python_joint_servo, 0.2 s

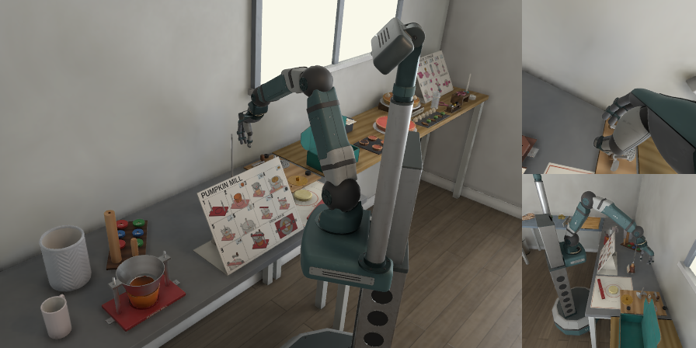R joints 47 23 98 29 2, 471 -412 210, -7 10 -99, 67 -74 -12, 33, tips 15 23 125, 24 70 125, 6 71 125. Torso joints 569. Base. Camera 5 1279 1039, 20 -85 -48, -97 -24 2
arm.servo_j([0.814, 0.409, 1.703, 0.500, 0.026])
arm.gripper.move(0.033)
arm.move_thumb(0.015, 0.023, 0.125)
arm.move_index(0.024, 0.070, 0.125)
arm.move_middle(0.006, 0.071, 0.125)
torso.move(0.569)
base.move(0.000, 0.000, 0.000)

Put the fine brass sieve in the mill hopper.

arm.servo_j([0.913, 0.382, 1.758, 0.446, 0.012])
arm.move_index(0.024, 0.071, 0.125)
